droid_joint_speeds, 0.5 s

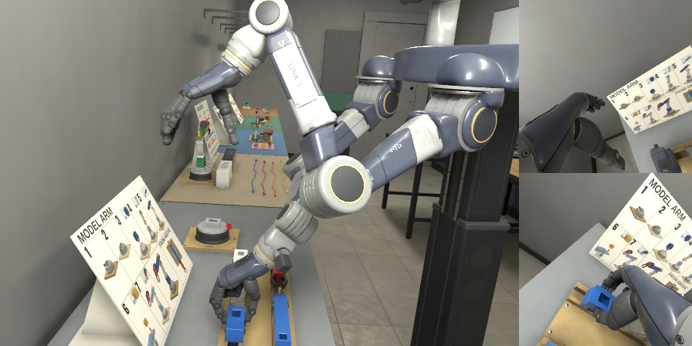R joints -30 54 -66 47 11 -77 87, 484 186 870, 0 -1 -100, 99 -11 0, 32, tips 15 21 124, 24 68 125, 6 68 125, -10 40 66, -22 39 59. L joints 21 73 -28 90 32 -116 23, 560 196 1244, 0 0 -100, -100 0 0, 96, tips 15 12 123, 21 -106 124, 4 -106 125, -13 -107 122, -28 -104 102. Torso joints 677. Base. Camera 536 949 1378, -11 -96 -25, -99 10 5

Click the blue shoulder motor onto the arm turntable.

[0.04, 0.03, 0.03, 0.12, 0.01, -0.11, -0.05, 0.85, 0.004, 0.028, -0.011, -0.002, -0.017, -0.005, 0.001, -0.015, -0.008, 0.000, 0.000, -0.005, -0.001, 0.000, -0.006, 0.00, 0.00, 0.00, 0.00, 0.00, 0.00, 0.00, 0.00, 0.000, 0.000, 0.000, 0.000, 0.000, 0.000, 0.000, 0.000, 0.000, 0.000, 0.000, 0.000, 0.000, 0.000, 0.000, 0.000, 0.000, 0.000, 0.000]
